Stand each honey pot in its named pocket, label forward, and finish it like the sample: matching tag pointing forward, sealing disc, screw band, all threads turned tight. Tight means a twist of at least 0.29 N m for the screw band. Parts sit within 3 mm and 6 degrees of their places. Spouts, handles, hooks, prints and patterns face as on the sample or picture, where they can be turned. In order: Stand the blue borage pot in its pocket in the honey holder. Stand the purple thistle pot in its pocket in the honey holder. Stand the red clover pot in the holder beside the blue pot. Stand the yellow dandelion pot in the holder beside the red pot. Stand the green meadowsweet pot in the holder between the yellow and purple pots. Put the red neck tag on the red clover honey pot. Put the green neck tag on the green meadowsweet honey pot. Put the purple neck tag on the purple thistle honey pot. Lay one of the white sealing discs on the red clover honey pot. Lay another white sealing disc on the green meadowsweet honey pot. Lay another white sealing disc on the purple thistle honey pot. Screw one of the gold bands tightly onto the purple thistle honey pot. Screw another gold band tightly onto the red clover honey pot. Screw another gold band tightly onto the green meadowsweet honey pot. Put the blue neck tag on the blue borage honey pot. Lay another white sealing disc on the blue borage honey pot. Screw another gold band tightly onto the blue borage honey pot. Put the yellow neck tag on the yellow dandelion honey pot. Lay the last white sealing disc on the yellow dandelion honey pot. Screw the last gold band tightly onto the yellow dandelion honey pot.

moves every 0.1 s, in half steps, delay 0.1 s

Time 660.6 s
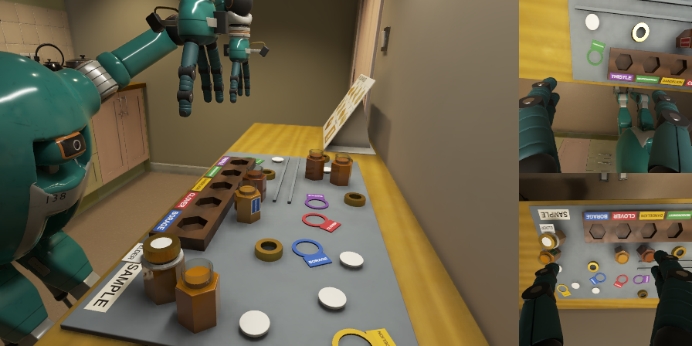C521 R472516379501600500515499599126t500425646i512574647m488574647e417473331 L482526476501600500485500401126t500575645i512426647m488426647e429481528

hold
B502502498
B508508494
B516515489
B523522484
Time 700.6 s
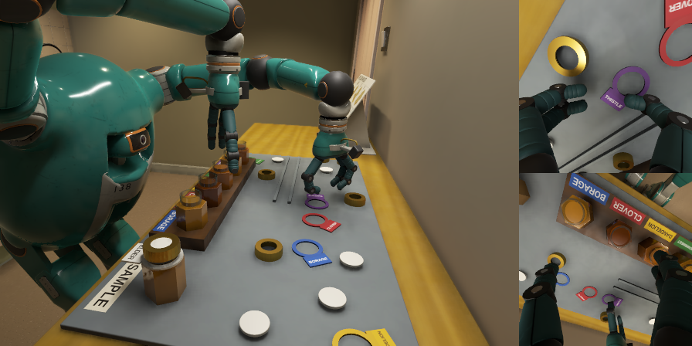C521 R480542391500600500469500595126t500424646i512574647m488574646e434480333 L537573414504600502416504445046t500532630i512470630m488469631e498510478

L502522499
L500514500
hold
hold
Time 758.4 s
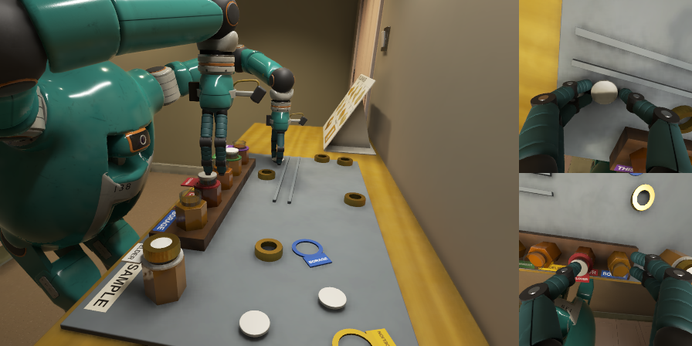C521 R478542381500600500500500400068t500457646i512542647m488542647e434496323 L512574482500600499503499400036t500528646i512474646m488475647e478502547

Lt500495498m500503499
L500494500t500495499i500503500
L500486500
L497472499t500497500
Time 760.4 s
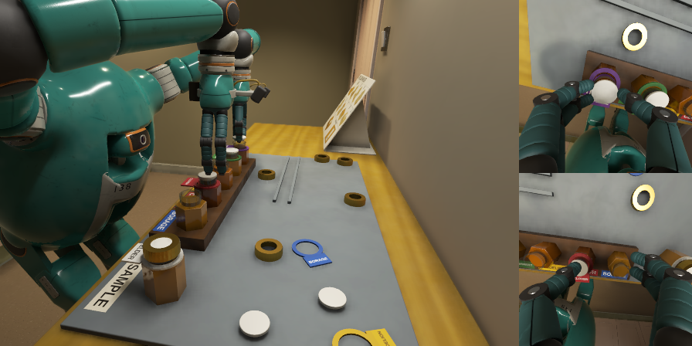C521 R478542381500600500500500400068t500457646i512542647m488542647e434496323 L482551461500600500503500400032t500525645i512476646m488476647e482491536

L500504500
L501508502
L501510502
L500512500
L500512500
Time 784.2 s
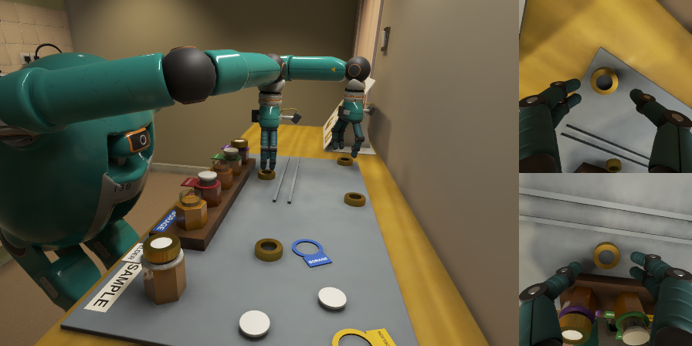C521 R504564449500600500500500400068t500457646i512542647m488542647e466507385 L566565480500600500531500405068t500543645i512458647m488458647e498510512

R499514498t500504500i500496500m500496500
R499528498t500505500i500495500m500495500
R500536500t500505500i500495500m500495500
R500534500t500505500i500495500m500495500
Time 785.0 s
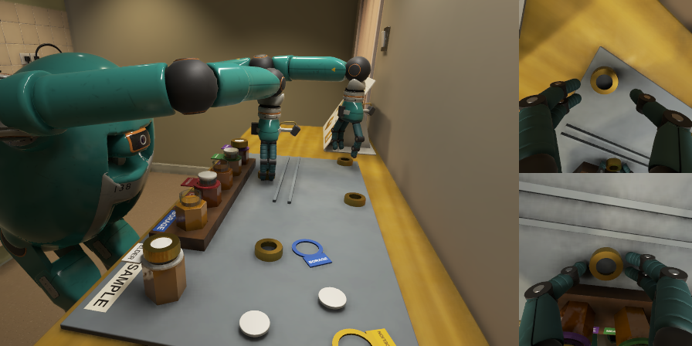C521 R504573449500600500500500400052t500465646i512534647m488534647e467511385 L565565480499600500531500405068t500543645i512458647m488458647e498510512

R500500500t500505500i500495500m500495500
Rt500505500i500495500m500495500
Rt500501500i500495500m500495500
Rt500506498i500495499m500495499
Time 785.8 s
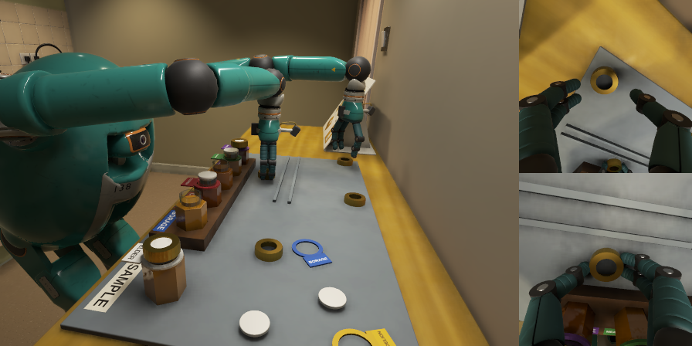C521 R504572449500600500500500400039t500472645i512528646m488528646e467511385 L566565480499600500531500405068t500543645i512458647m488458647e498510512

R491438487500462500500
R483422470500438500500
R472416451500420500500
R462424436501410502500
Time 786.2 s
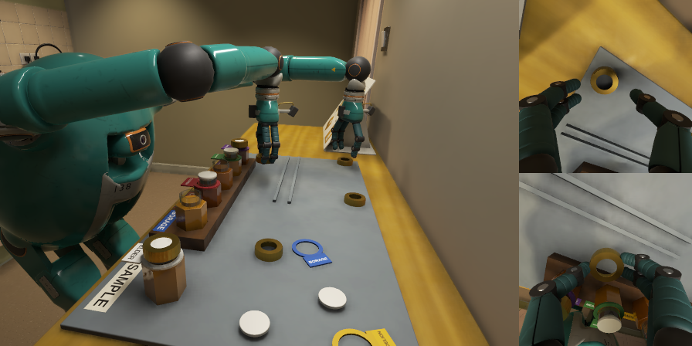C521 R501558445500600500534500406038t500472645i512528646m488528646e465505381 L565565480499600500531500405068t500543645i512458647m488458647e498510512

R455436426501406502500
R453450423500404500500e479482417
R452460421500404500500e475488417
R451468419499404503500e472494420
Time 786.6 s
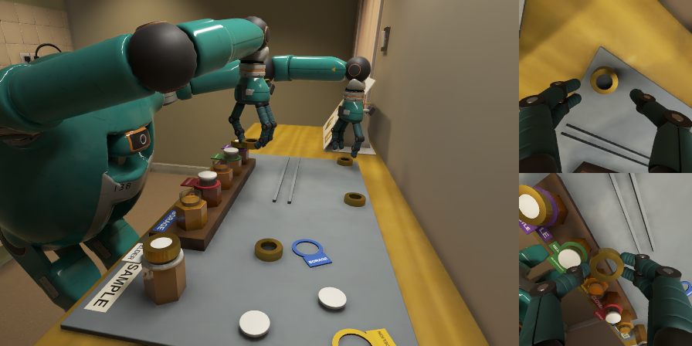C521 R491545429501600500587499450038t500472645i512528646m488528646e462500364 L566565480500600500531500405068t500543645i512458647m488458647e498509512

R451478413499404503500e463492416
R448482412501404502500e453486414
R445494411501406502500
R447506415500410500500
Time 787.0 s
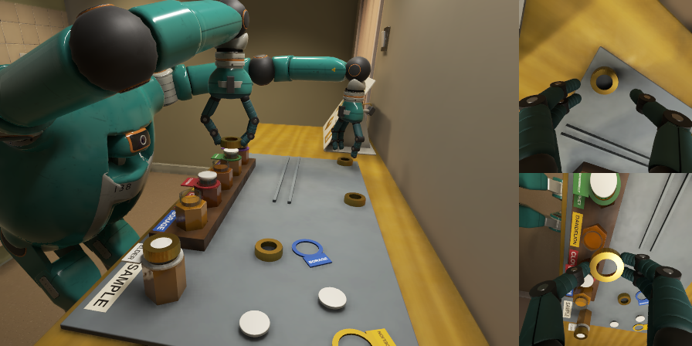C521 R480541410500600501598499519038t500472645i512528646m488528646e453497345 L565565480499600500531500405068t500543645i512458647m488458647e498510512

R458524427498424501500
R468536444499440503500
R482538469499460503500e481524469
R492532488500478500500
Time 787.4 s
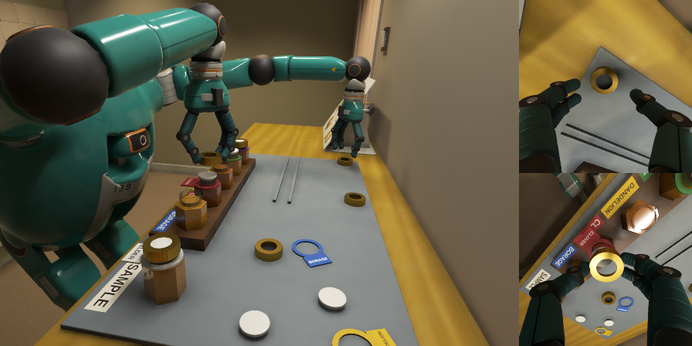C521 R471546396500600501576500565038t500472645i512528646m488528646e445504330 L565565480499600500531500405068t500543645i512458647m488458647e498510512

R497520499500490500500
R500508500
hold
hold
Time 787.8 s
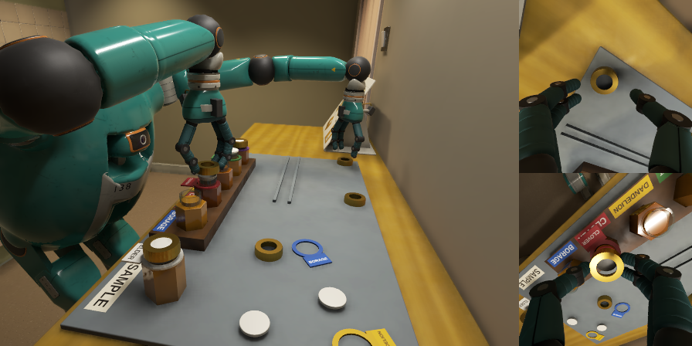C521 R471550395500600500571500571038t500472645i512528646m488528646e443507328 L566565480499600500531500405068t500543645i512458647m488458647e498510512

hold
R501502502
R501506502
R499510503
R498510501
R500510500
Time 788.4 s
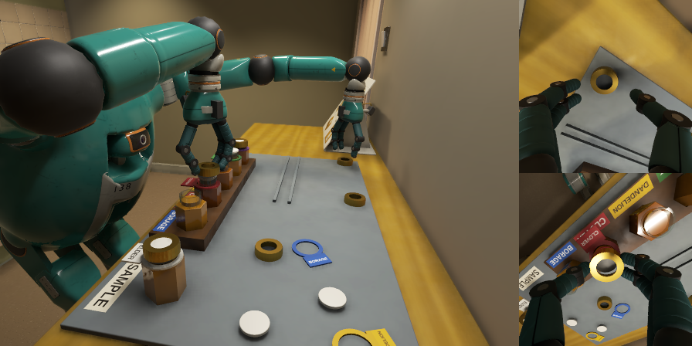C521 R471551396500600500571500570038t500472645i512528646m488528646e444507328 L565565480499600500531500405068t500543645i512458647m488458647e498510512

R502512499
R500512500
R500510500
R500500500
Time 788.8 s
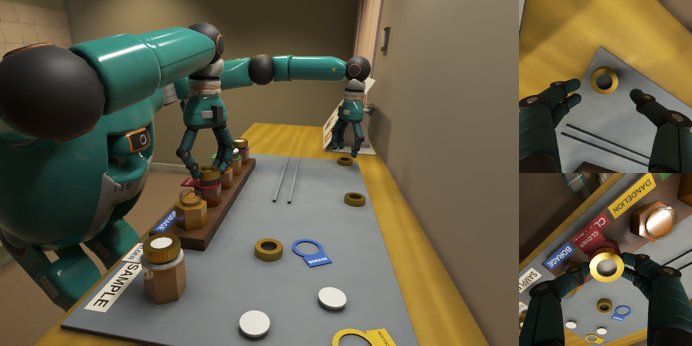C521 R471553396500600500571500570038t500472645i512528646m488528646e444508328 L565565480500600500531500405068t500543645i512458647m488458647e498509512

hold
hold
hold
hold
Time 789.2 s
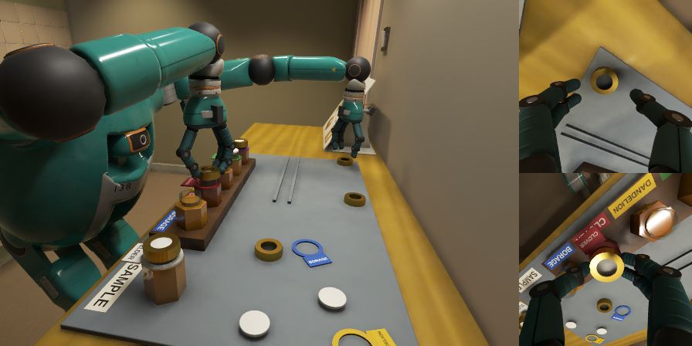C521 R471552396500600500571500570038t500473644i512528646m488528646e444508328 L565565480499600500531500405068t500543645i512458647m488458647e498510512

hold
R500502500498546501500
R500504500498594501500
R499504503499612498500e496482500
R501504502499612498500
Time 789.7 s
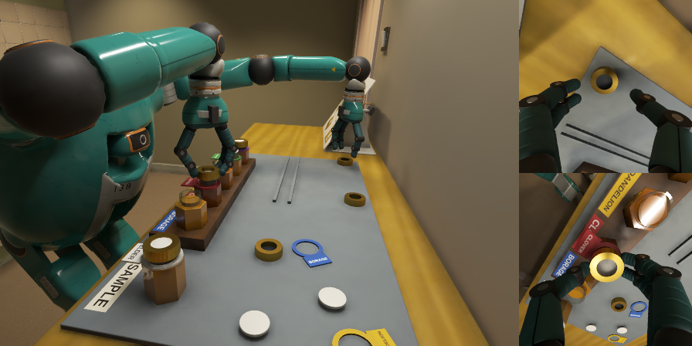C521 R471553396499600500590501543038t500473644i512528646m488528646e444507328 L565565480500600500531500405068t500543645i512458647m488458647e498510512

R500504500500612500500
R500502500500612500500e493482499
R501502502499612498500
R499502503500612500500
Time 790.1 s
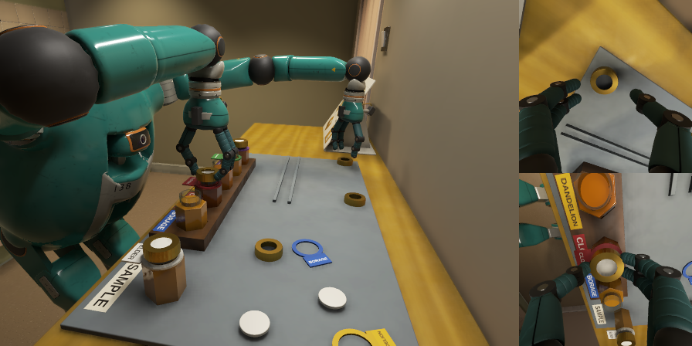C521 R471553396500600500593500462038t500473645i512528646m488528646e442503328 L566565480499600500531500405068t500543645i512458647m488458647e498509512

R501502502500612500500e495480503
R500502500500612500500
R501502502500612500500
R503502501500612500500
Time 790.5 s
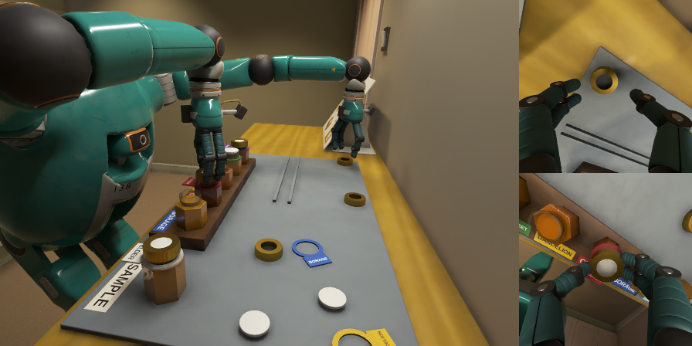C521 R471554396500600500534500406038t500473645i512528646m488528646e441499328 L565565480499600500531500405068t500543645i512458647m488458647e498510512

R502502499500614500500e493478504
R502502499500612500500
R500502500500612500500
R500502500500612500500
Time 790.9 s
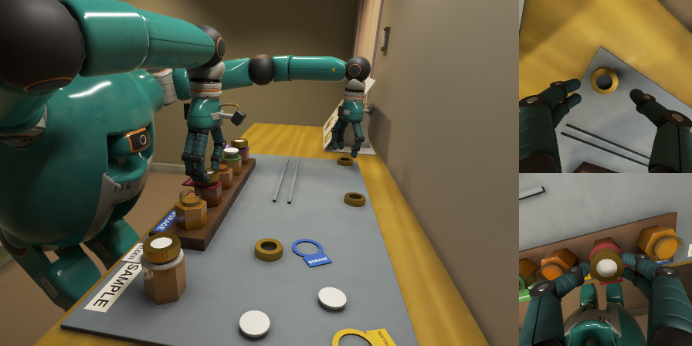C521 R471554396500600500454500411038t500473645i512528646m488528646e440495329 L565565480499600500531500405068t500543645i512458647m488458647e498510512

R500502500500612500500e493480504
R500502500499614498500
R500502500499612498500
R500502500500612500500
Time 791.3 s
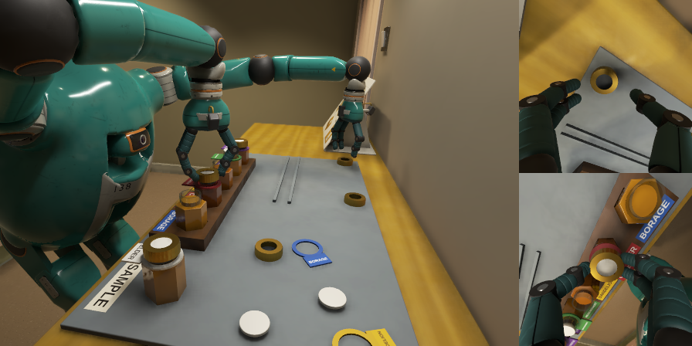C521 R471554396500600500403500475038t500473645i512528646m488528646e439491329 L565565480500600500531500405068t500543645i512458647m488458647e498509512

R500502500500612500500e492478506
R500502500497612499500
R500502500497612499500
R500502500499612498500
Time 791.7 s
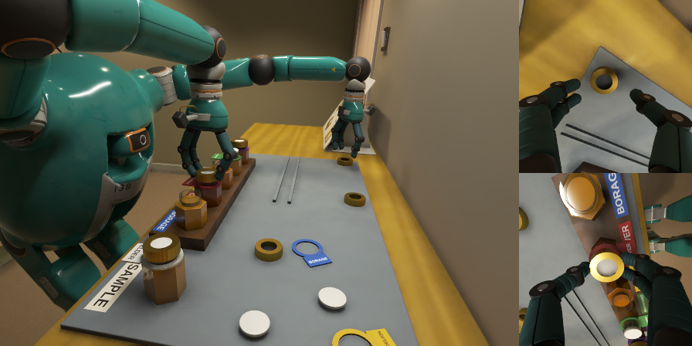C521 R471554396500600500416500555038t500473645i512528646m488528646e437487330 L565565480499600500531500405068t500543645i512458647m488458647e498510512

R500502500499612498500
R500502500499610498500e491476509
R500502500500596500500
R500502500500576500500
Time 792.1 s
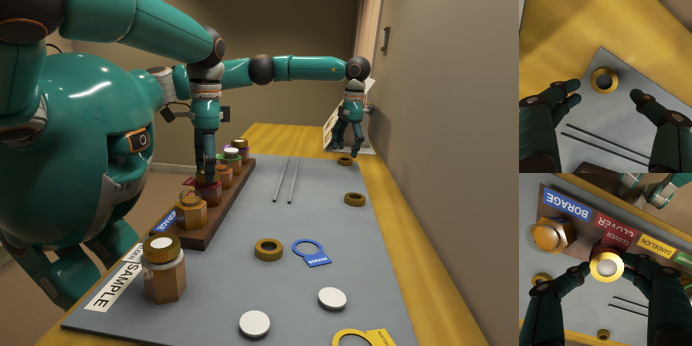C521 R471554396500600500484500599038t500473645i512528646m488528646e436483332 L565565480499600500531500405068t500543645i512458647m488458647e498510512

R500502500500542500500
R500502500498514501500
hold
hold
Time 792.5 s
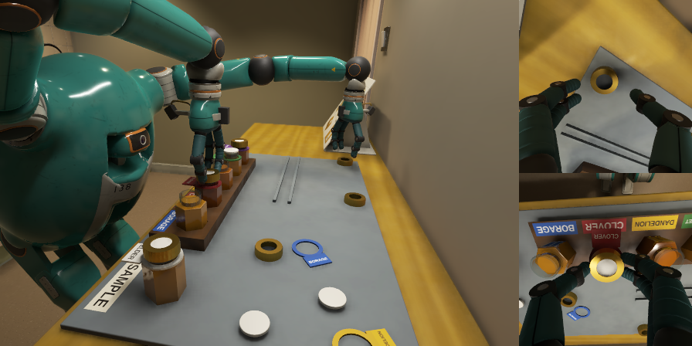C521 R471554396500600500519500598038t500473645i512528646m488528646e435482332 L565565480500600500531500405068t500543645i512458647m488458647e498510512

Rt500515496i500487497m500487497
Rt500501500i500499500m500499500
Rt500499500i500501500m500501500
Rt500498500i500503500m500503500
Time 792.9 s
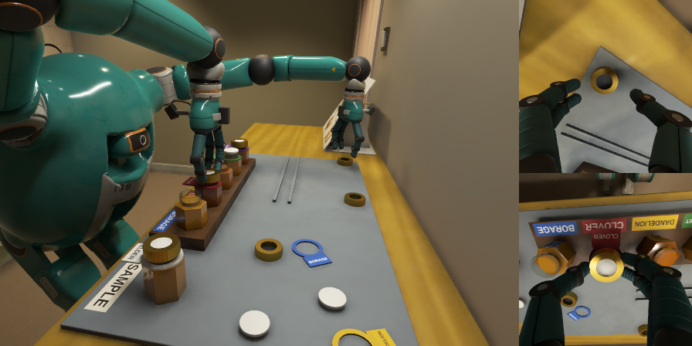C521 R471554396500600500519500598040t500471645i512528646m488528646e435481332 L565565480500600500531500405068t500543645i512458647m488458647e498510512

Rt500498499i500504500m500504500
Rt500497500i500504500m500504500
hold
Ri500502500
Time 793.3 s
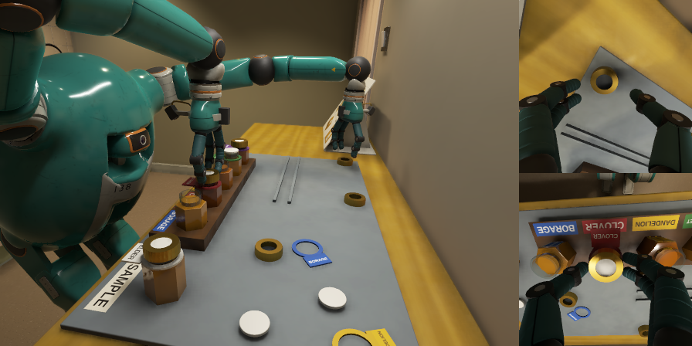C521 R471554396499600500519500598047t500468645i512532647m488532647e435482333 L565565480499600500531500405068t500543645i512458647m488458647e498510512

R500500500500476500500t500499500
R500500500502434499500t500499500i500501500
R502500499502404499500t500499500e505516491
R502498499500394500500
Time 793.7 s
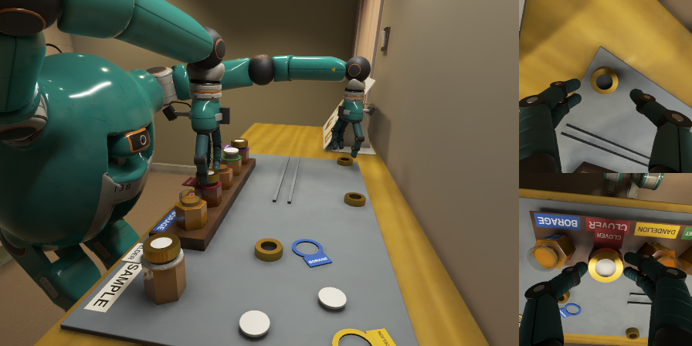C521 R471554396500600500497500600050t500466645i512533646m488533646e435483332 L565565480500600500531500405068t500543645i512458647m488458647e498510512

R500498500500390500500
R500502500501390502500t500499500e507518496
R500500500501392502500
R501500502501392502500
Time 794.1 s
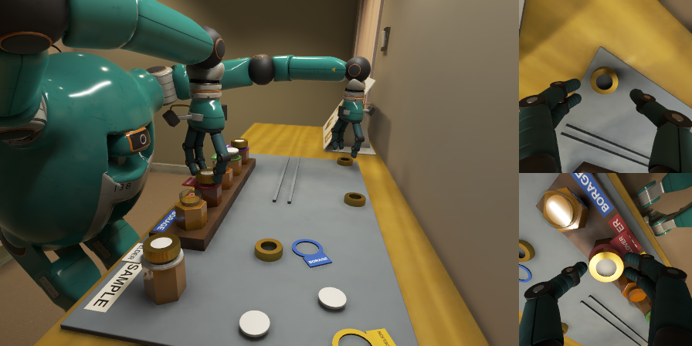C521 R471554395500600500426500567051t500466645i512534646m488533646e437487330 L565565480499600500531500405068t500543645i512458647m488458647e498509512

R501500502500392500500
R501500502502392499500e505516496
R498500501503392501500
R498500501501392502500
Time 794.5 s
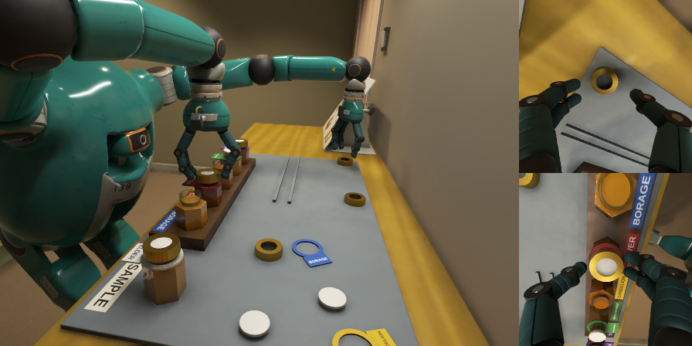C521 R471554396500600500400500493051t500465645i512534646m488533646e438491330 L566565480499600500531500405068t500543645i512458647m488458647e498510512

R500500500500392500500e505514497
R500500500500392500500
R498500501502390499500
R498502501501390502500
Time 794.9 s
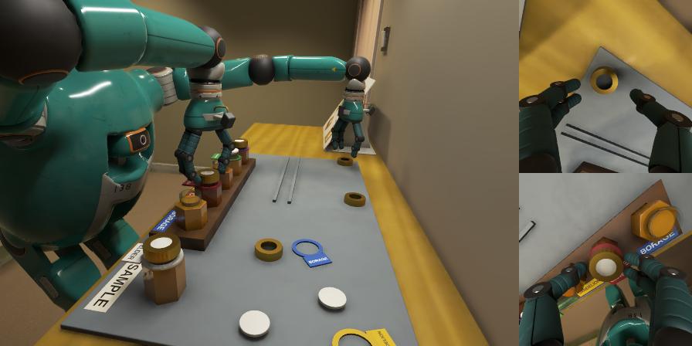C521 R471554396500600500436500424051t500465645i512534646m488533646e440495329 L565565480500600500531500405068t500543645i512458647m488458647e498510512

R500500500501392502500e506516499
R500500500501392502500
R498500501502392499500e504514498
R498500501502392499500
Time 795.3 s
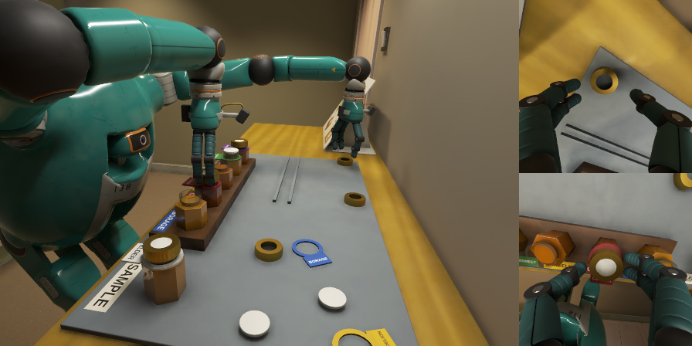C521 R471554396500600500511500401051t500465645i512534646m488533646e441499328 L566565480499600500531500405068t500543645i512458647m488458647e498510512

R499500498500392500500
R499502498501392502500e505514502
R500500500501414502500
R500500500500458500500
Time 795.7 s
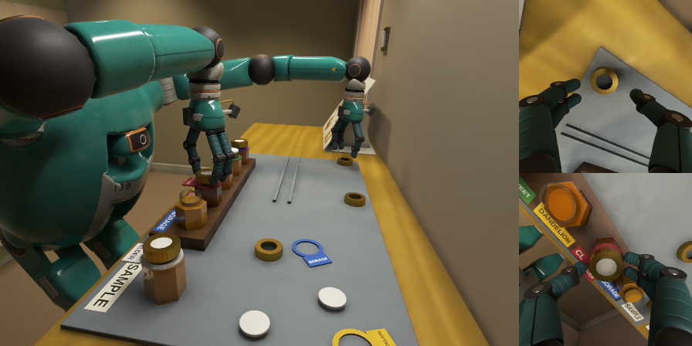C521 R471554396500600500579500439051t500465645i512534646m488533646e442502328 L565565480499600500531500405068t500543645i512458647m488458647e498510512

R500500500
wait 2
Rt500504500i500495500m500495500
hold
Rt500504500m500495500
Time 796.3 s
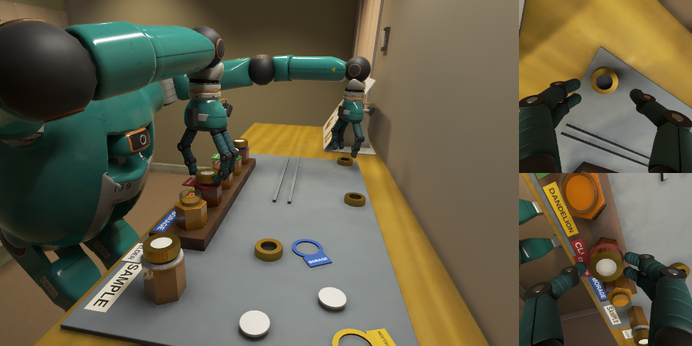C521 R471554396500600500589500455050t500466645i512533646m488533646e442503328 L565565480499600500531500405068t500543645i512458647m488458647e498510512

Rt500504500i500495500m500495500
Rt500504500i500495500m500501500
Rt500505499i500496499m500496499
Rt500516496i500488497m500487497
Rt500527490i500479493m500477493
R500500500500524500500t500530488i500476492m500476492
